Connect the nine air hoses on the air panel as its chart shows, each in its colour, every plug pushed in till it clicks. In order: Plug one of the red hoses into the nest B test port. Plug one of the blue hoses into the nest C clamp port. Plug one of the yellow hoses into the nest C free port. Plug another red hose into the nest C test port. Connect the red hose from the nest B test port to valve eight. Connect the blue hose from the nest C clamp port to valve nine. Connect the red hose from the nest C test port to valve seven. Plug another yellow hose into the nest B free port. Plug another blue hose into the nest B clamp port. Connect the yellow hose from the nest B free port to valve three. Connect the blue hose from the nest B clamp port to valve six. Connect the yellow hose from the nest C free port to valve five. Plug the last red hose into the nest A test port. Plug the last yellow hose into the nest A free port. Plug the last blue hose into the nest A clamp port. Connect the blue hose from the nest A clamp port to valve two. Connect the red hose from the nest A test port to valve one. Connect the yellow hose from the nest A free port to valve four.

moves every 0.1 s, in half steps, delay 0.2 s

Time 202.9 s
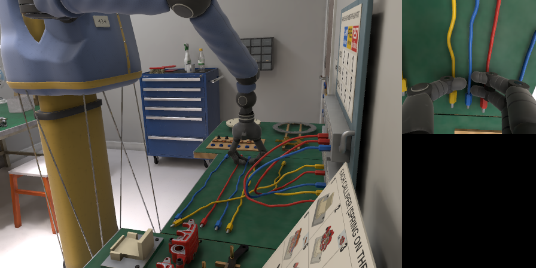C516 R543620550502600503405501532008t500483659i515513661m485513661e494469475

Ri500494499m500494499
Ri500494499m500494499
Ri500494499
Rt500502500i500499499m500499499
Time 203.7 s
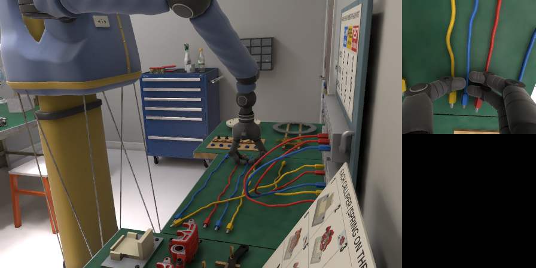C516 R543620550501600503405500532002t500483658i515509660m485507660e494469475

Rt500505498
hold
hold
hold
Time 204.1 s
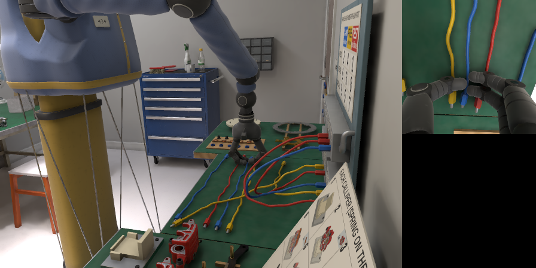C516 R542620550501600503405500532000t500484658i515508660m485506660e494469475

R499500502
R499494502
R499482502
R499470502497500501500m500495498
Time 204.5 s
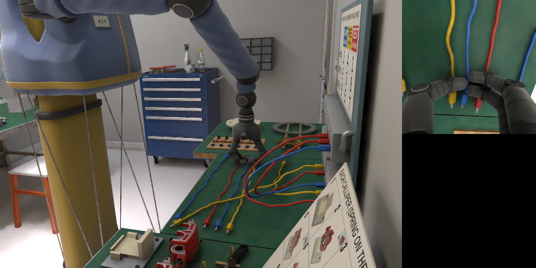C516 R542620550501600503405500532000t500485658i515508660m485506660e494469475

R499462502
R499458504496500501500
R499462502t500505498
R501474504497500501500
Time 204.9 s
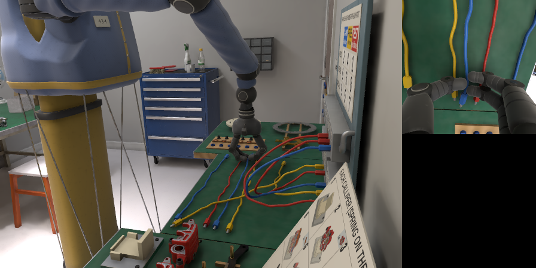C516 R542614550501600502405500532000t500485658i515507660m485506660e494464475

R501486503
R499494502i500495498
hold
Rm500495498
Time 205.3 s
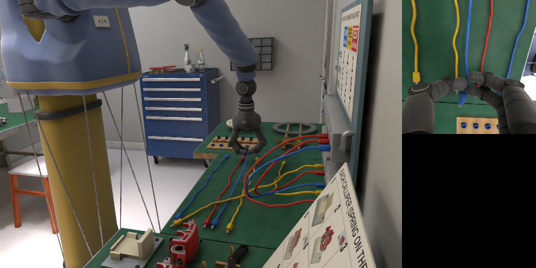C516 R543609550501600500405500532000t500485658i515507660m485506660e494461475

hold
hold
Rt500505497
R499498502500502500500
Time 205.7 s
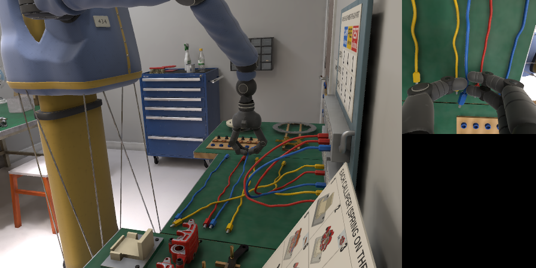C516 R543609550500600500405500532000t500485659i515506660m485505661e494461475

R500494500498510499500
R503492499497518501500e502500505
R505486493497534501500e496504494
R510480484498548499500e491510484
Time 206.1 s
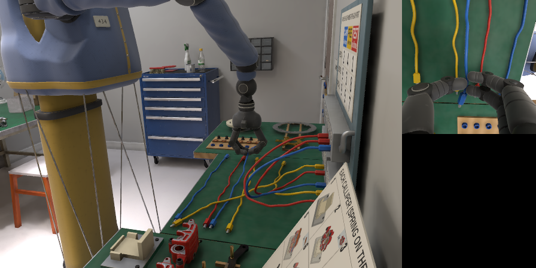C516 R543609550501600500407501537000t500485659i515506660m485505661e495461475

R517480466496558499500e485512476
R529474444496560501500e485504476
R537476428494560500500e484498475
R545476416492560499500
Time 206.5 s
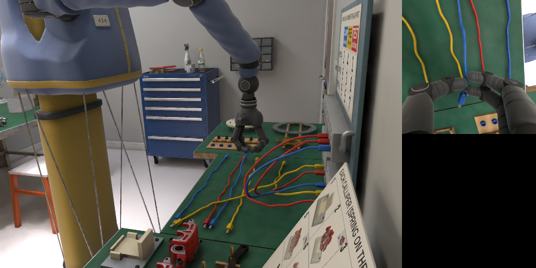C516 R546605544500600498426502568000t500485659i515506660m485505661e492462470

R548478409492556499500
R551474406492552497500
R550476403491550497500
R549478405491546497500e496498494
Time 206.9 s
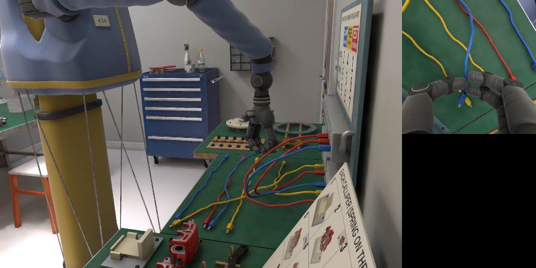C516 R556600525499600493462506592000t500485659i515506660m485505661e488461465

R550482410491542495500
R549488418491538495500
R538500443492528497500
R529502468492518497500
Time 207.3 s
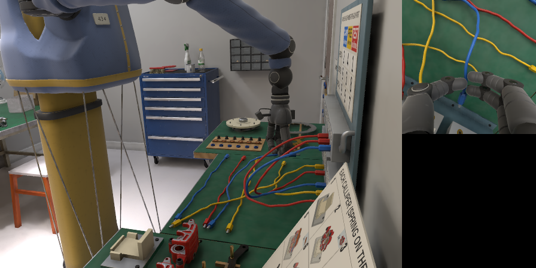C516 R567596505499599488495511599000t500485659i515506660m485505661e487461463

R523502485495510496500
R519500494
R513500498
hold
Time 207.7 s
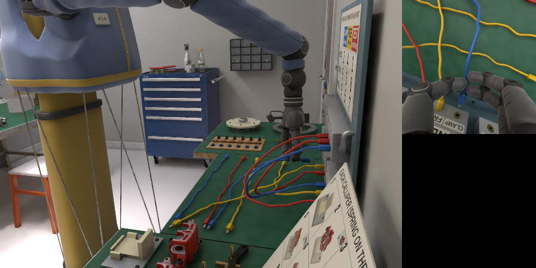C516 R573597497498599486508514599000t500485659i515506660m485505661e489463466

hold
hold
R506496502
R512498502500498500500
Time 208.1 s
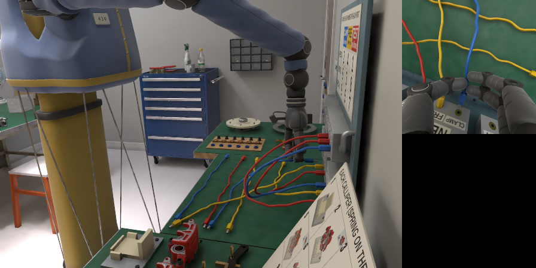C516 R575598497499599485507515599000t500485659i515506660m485505661e489464466

R515498501499496497500
R513498500
R511496500
R508498501
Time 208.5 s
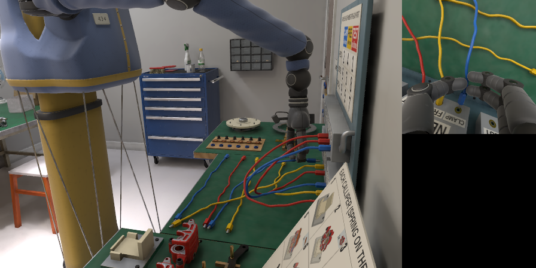C516 R577598497500599485506515599000t500485659i515506660m485505660e490464468

R508498501
R506498500
R506496500
R506496500
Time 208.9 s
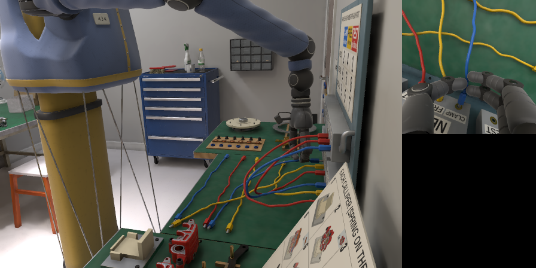C516 R579598496500599485506515599000t500485659i515506660m485505660e491464469

Rm500495497
hold
hold
R510498497
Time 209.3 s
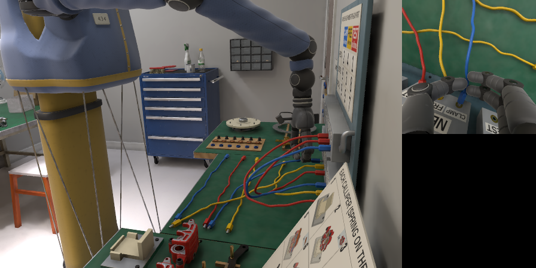C516 R580598496500599485506515599000t500485658i515506660m485505661e491465470

R518496496
R523496496t500505498
R524496494
R526496493
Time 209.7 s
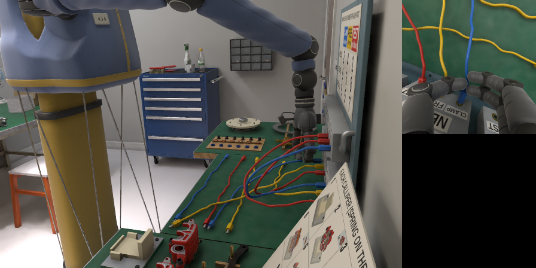C516 R582598496500599485505515599000t500486658i515506660m485505661e492465472

R529494491i500495498
R527494491
R519496494t500503498
hold
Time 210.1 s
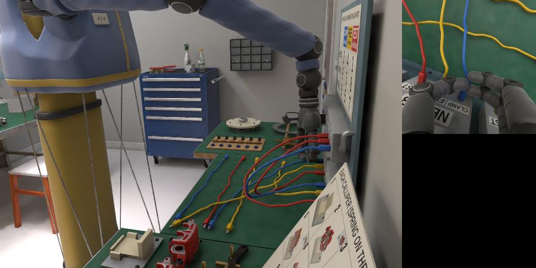C516 R585598495500599485505515599000t500488658i515507661m485506660e494466474

Rm500494498
R515494493i500494496
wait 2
R510492495
R505492498
R501494498
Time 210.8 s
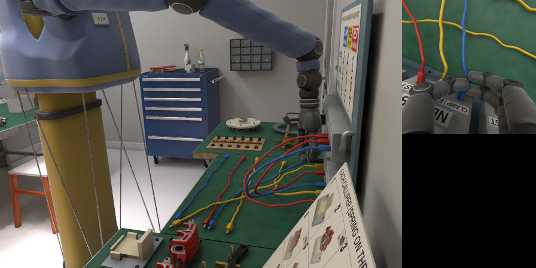C516 R585598495500599485505515599000t500488657i515507662m485506660e493466474

R498494499t500503499
R495492502
R494494504
R492494504
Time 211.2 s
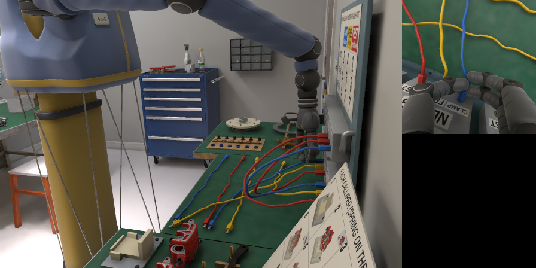C516 R584598495501599485505515599000t500488657i515506661m485505661e492466472

R492496504i500495497
R494496504
hold
hold
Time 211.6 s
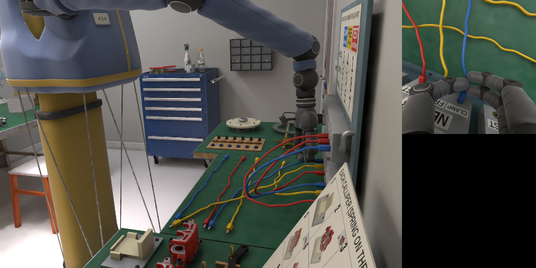C516 R583598496501599485505515599000t500488658i515506661m485505661e492465471

hold
R497494501t500502498i500497497m500497497
R499492502t500494500i500507499m500507499
R499488504t500486501i500518499m500519499
R498482506t500484502i500521500m500521500
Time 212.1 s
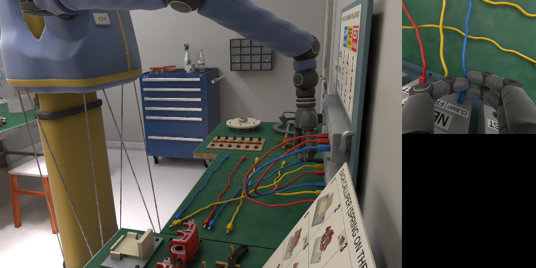C516 R583597496500599485505515599000t500486657i515507660m485506660e492465471

R495476507t500489501m500516500
R490470509
R479458511500506500500
R464448512501516498500e486470474
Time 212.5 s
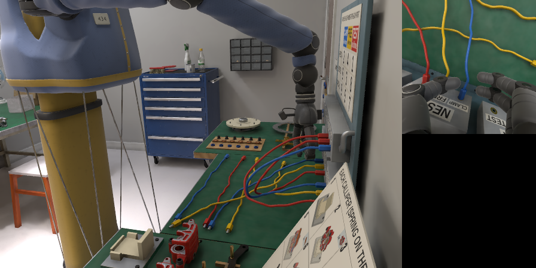C516 R582593497500599485506515599033t500471659i515527660m485527660e491462469

R440454508504536495500
R418470498505554493500e455474437
R400486487505562493500e444486426
R394494482506564494500
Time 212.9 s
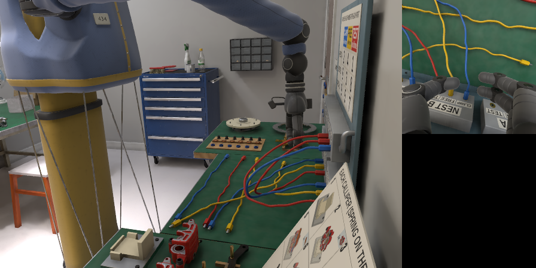C516 R570585497501599486530513595035t500471659i515527660m485528660e484456458

R387506478506566496500
R386506473506566496500
R383512470506566496500
R384512468506566496500e422484433
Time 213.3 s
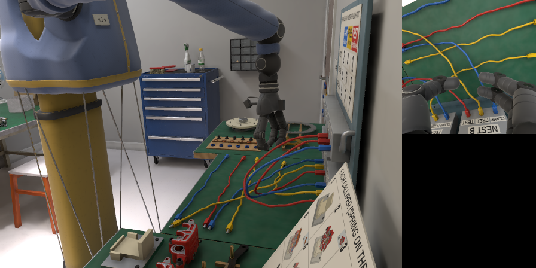C516 R546585492501599489571507570035t500471659i515527660m485528660e468459440

R385516466505564498500
R390512464505564498500
R392520458505564498500e400528436
R399522450505564498500e398524441
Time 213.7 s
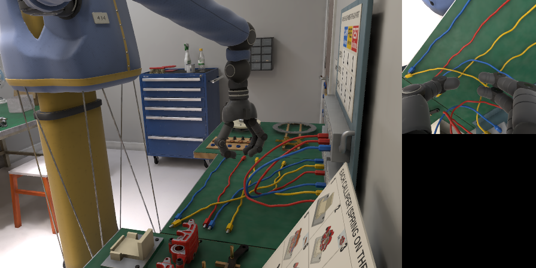C516 R522588484501600493596502529035t500471659i515527660m485528660e449459425

R410530444506564500500e398532448
R421532437504566499500e399534455
R428536433504566499500e398530459
R434540431504564499500e402526464
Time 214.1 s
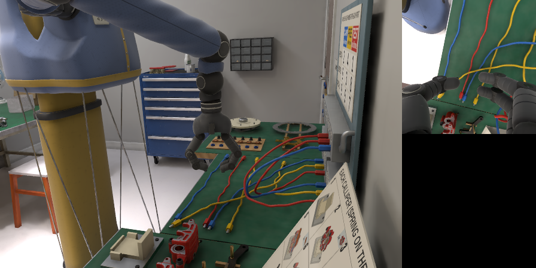C516 R503595472500600496598499481035t500471659i515527660m485528660e427464414

R439540429504560499500e406530472
R447536434503556499500e415526477
R460526451503542499500e435530487
R475516474500524500500
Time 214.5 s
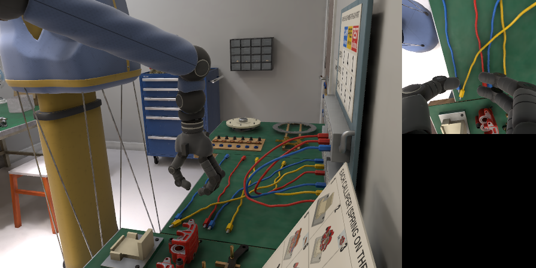C516 R490603457499600500580500439035t500471659i515527660m485528660e408469407

R490504488500512500500
R496500499
hold
hold
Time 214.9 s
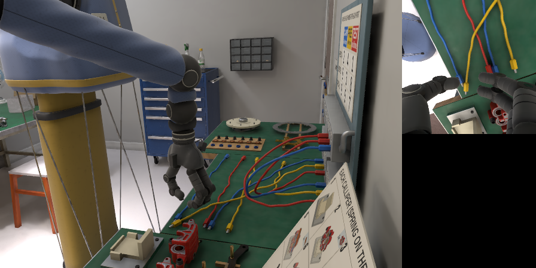C516 R486606452499600500572501430035t500471659i515527660m485528660e402472406

hold
R501506504498502499500t500507500i500495500m500492500
R503516510497504501500m500490500
R506528513497508501500i500495500m500495500
R505536515497510503500t500503500i500495500m500495500
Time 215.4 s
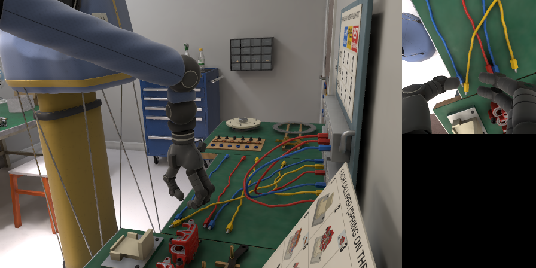C516 R486607453499600500571500430028t500474659i515525660m485524660e404474406

R502540511497508503500i500495500
R503538510497504501500t500502500i500496500m500498500
R499528508498502499500t500499500i500499500
R497516503t500503498i500497499m500497499
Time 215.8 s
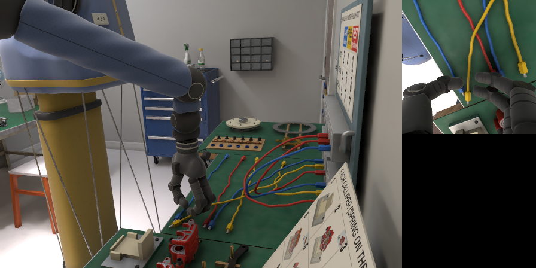C516 R488616455497600498567500426018t500478659i515519660m485518660e409479409

R491506495t500503500i500499500m500499500e491498497
R486502491t500503499i500498499m500498499
R486500491500498500500t500501501i500501501m500501501
R490502492m500501500
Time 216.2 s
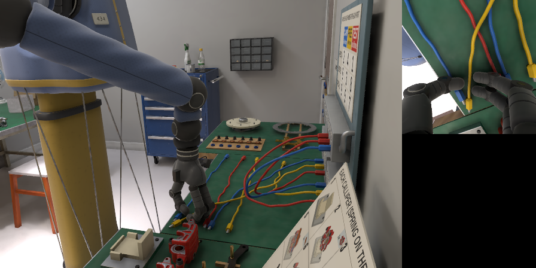C516 R487619454498600497566500425013t500481658i515517660m485516660e408480408

hold
Rm500501500
hold
hold
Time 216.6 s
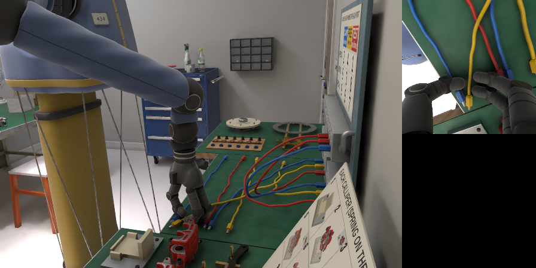C516 R485620453497600498567500426014t500481659i515517660m485517660e407480408

R497500501t500505500i500495500m500495500
R497502501
Rt500501500i500495500m500495500
Rt500499500i500494500m500495500
Ri500495500m500495500
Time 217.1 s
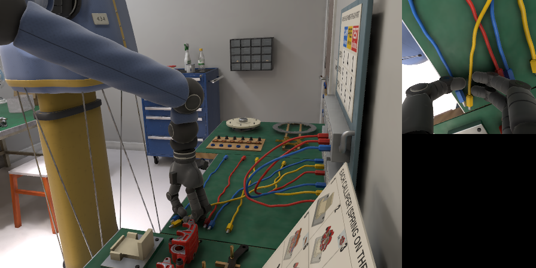C516 R485620453497600498567500426008t500483659i515513660m485513660e407480408

Ri500494500m500495500
Ri500494500m500495500
Ri500495500m500494500
Rt500502499i500499499m500499499
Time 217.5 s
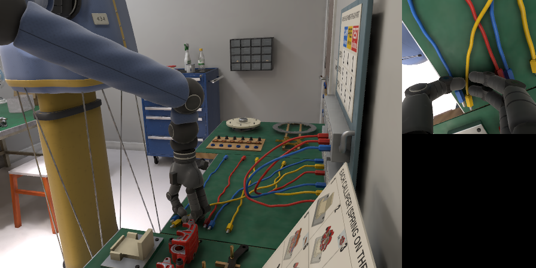C516 R485620453497600498567500426004t500481659i515507661m485509661e407480408

Rt500505498i500498498m500498498
Rt500507497i500496497m500496497
Rt500508497
R498496499
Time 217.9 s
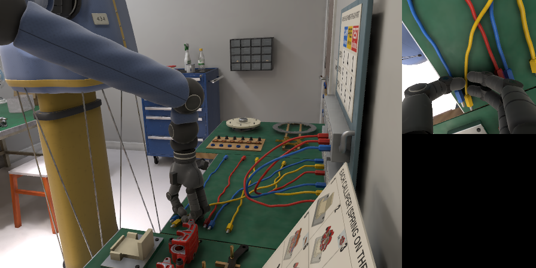C516 R485620453497600498567500426002t500482659i515505660m485507660e407480408

R498490499
R500480500501500498500
R499470502501500496500i500496498
R499460504m500496498
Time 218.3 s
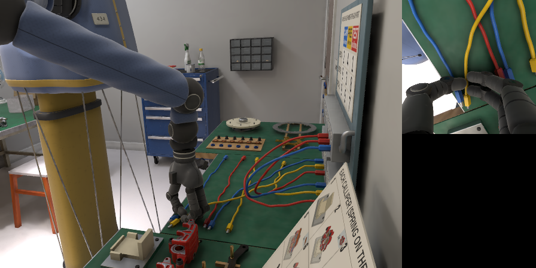C516 R485619453497600498567500426000t500484658i515505660m485507660e406479408

R499458504501498496500
R501464503
R499474504503500499500m500496498
hold
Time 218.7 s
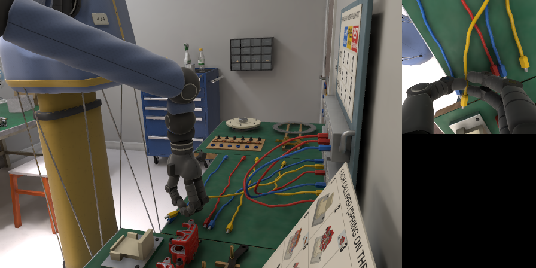C516 R485611453500600499567499426000t500484658i515505660m485506660e401476406

R499494502
Ri500495498
hold
Rm500496498
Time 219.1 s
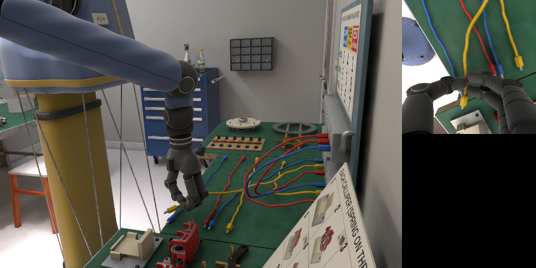C516 R485609453500600500567500426000t500484658i515505660m485506660e401475406

R501494504
R510488512498492499500e513490500
R523478525498480499500
R540462547498464499500
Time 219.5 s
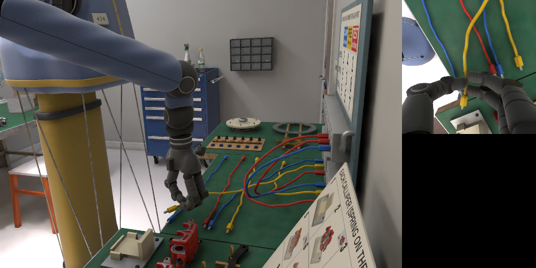C516 R485609453500600500567500426000t500484658i515505660m485506660e402474406

R557448565500450500500
R569440574498444499500e584472522
R573438575498440499500e593468530
R577438575498438499500e591466531
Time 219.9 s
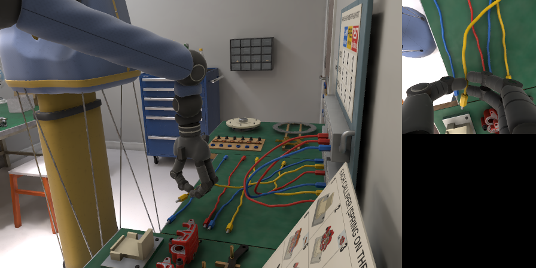C516 R495601464501600500586499449000t500484658i515505660m485506660e416470409

R580442574498438499500m500496498e590472535
R580444572498440499500e593470542
R585444569498440499500e594466547
R589448566498440499500e590462550
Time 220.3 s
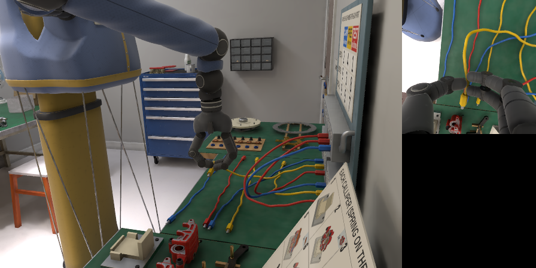C516 R512589479502600499600498492000t500484658i515505660m485506660e436462418

R589450564498438499500
R593446560496438499500
R596452556496438499500
R600456553496438499500
